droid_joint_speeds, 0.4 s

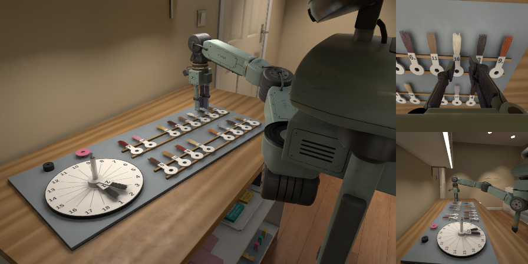R joints 70 105 -86 58 -78 105 -3, 700 -405 70, -7 2 -100, -13 -99 -2, 30. Torso joints 574. Base. Camera 119 564 518, 46 -76 -45, -85 -53 3

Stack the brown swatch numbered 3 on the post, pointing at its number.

[-0.22, -0.01, -0.10, -0.60, -0.10, 0.04, -0.35, 0.75, 0.000, 0.000, 0.000, 0.000]
